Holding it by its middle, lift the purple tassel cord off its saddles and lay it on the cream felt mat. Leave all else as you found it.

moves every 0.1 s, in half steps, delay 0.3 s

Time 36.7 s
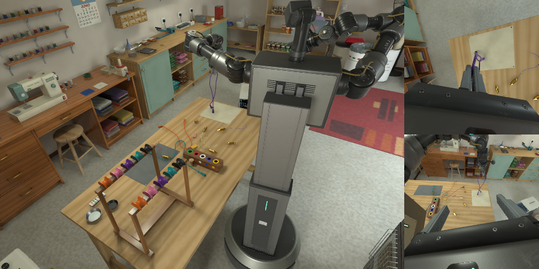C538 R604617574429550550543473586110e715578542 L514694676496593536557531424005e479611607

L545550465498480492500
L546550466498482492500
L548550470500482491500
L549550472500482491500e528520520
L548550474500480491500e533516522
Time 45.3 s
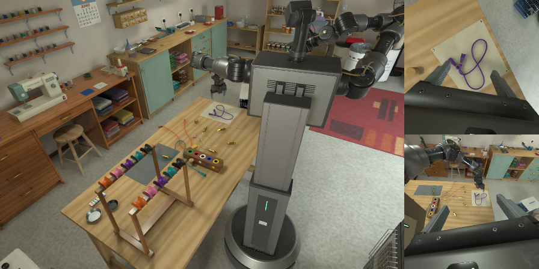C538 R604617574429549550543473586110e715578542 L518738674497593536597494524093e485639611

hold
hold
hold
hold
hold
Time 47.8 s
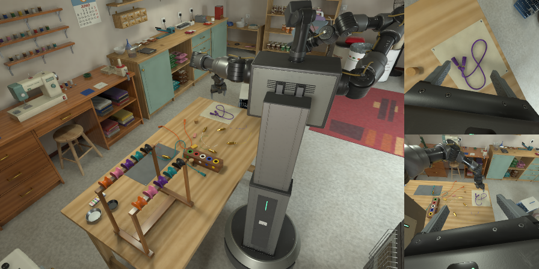C538 R604617574429549550543473586110e715578542 L518738674497593536597494524093e485639611

hold
hold
hold
hold
hold
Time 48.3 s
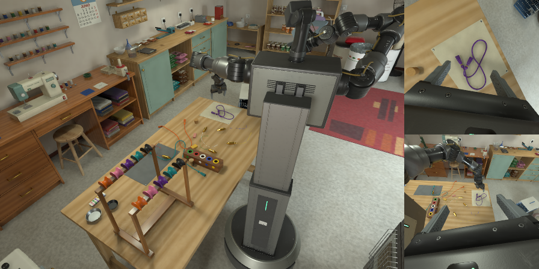C538 R604617574429549550543473586110e715578542 L518738674497593536597494524093e485639611

hold
hold
hold
hold
hold
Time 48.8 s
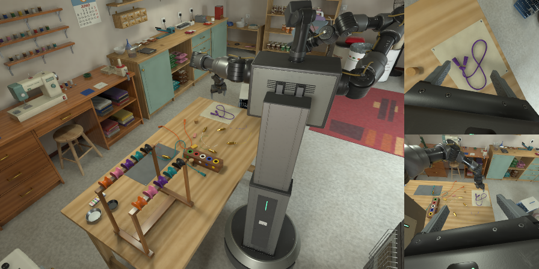C538 R604617574429549550543473586110e715578542 L518738674497593536597494524093e485639611

hold
hold
hold
hold
hold
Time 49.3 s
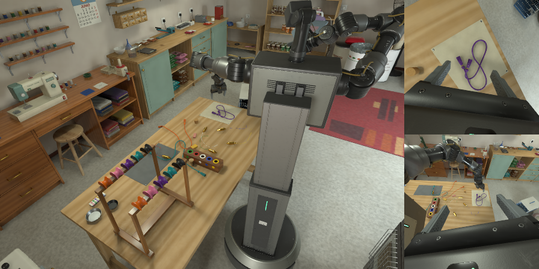C538 R604617574429549550543473586110e715578542 L518738674497593536597494524093e485639611

hold
hold
hold
hold
hold
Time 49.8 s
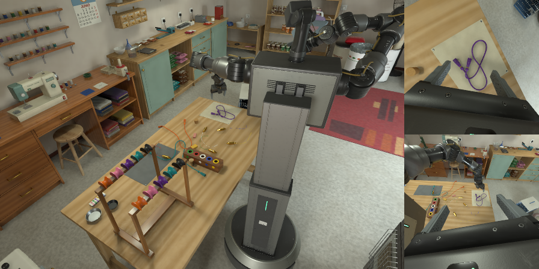C538 R604617574429549550543473586110e715578542 L518738674497593536597494524093e485639611

hold
hold
hold
hold
hold
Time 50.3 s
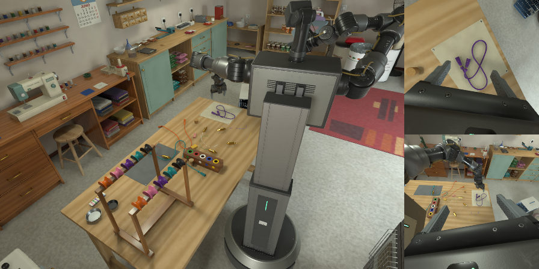C538 R604617574429549550543473586110e715578542 L518738674497593536597494524093e485639611

hold
hold
hold
hold
hold
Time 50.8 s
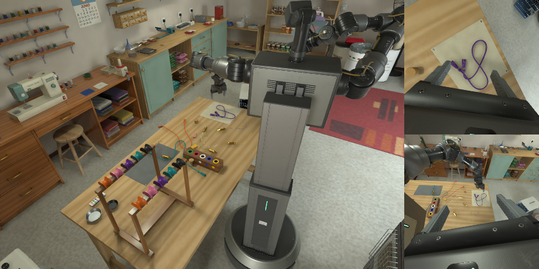C538 R604617574429549550543473586110e715578542 L518738674497593536597494524093e485639611

hold
hold
hold
hold
hold
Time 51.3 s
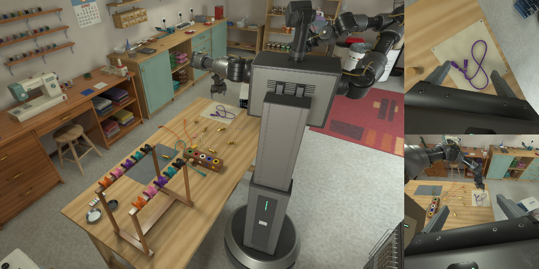C538 R604617574429549550543473586110e715578542 L518738674497593536597494524093e485639611

hold
hold
hold
hold
hold
